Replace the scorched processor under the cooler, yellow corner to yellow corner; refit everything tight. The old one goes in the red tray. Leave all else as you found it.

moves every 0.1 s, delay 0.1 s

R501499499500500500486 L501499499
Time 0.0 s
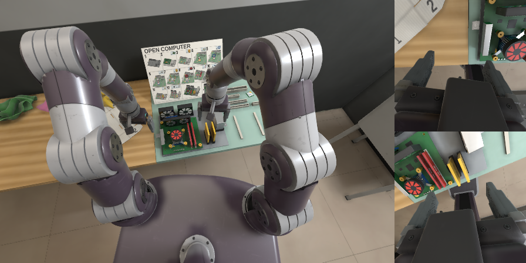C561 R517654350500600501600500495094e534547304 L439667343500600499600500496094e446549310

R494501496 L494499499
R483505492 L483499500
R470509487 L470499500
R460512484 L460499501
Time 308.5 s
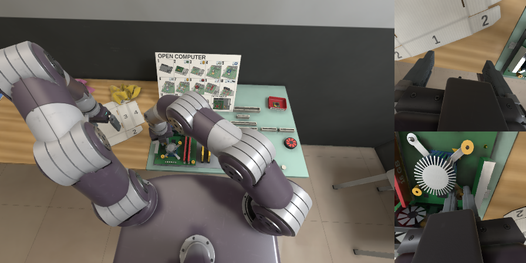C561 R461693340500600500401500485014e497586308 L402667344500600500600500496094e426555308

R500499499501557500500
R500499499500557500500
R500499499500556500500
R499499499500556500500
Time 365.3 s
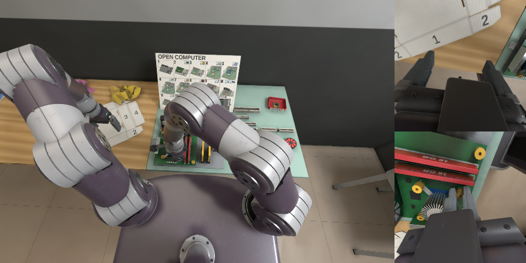C561 R479694320500600500533500406014e501573302 L402668344500600500600500496094e427556307

hold
hold
R501493499
R501480499
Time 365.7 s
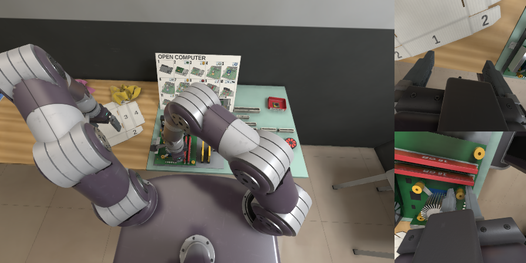C561 R479694320500600500532500405021e501572302 L402667344500600500600500496094e427556307

R504466500500499500500
R511456500500498500500
R523459502500495499500
R539470505500490499500
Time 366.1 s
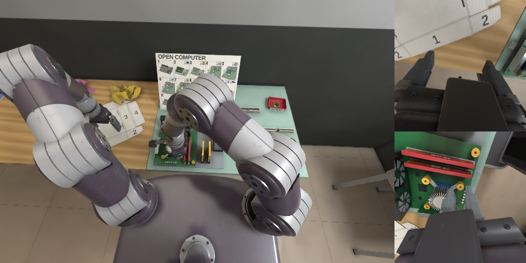C561 R482679321499600500534501406021e509559298 L402668344501600500600499496094e427556308

R551482507500488500500
R555491507500487500500e530484508 Le500501500
R556497507500487499500
R557500507500487499500
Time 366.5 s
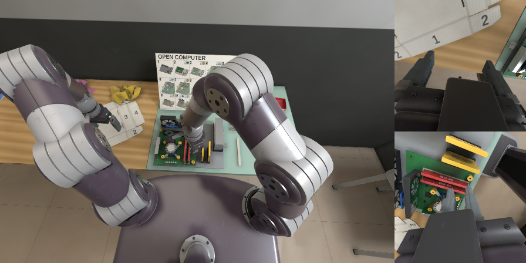C561 R502673324499600500550501413021e523552300 L402668344500600500600500496094e426557308

R557500506500486499500
R557500506500486499500
R557501507500487499540
R557504507500487499540
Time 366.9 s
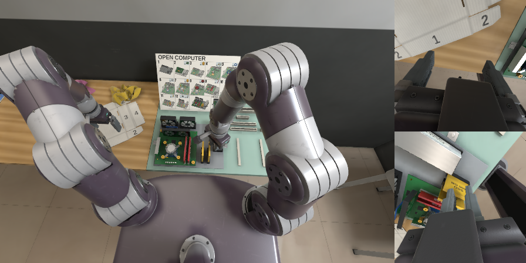C561 R526673328499600500566501425021e537551304 L402668344501600500600499496094e426557307

R556507507500487499540
R556509507500487499522
R556509507500487499500
R556510507500486499500
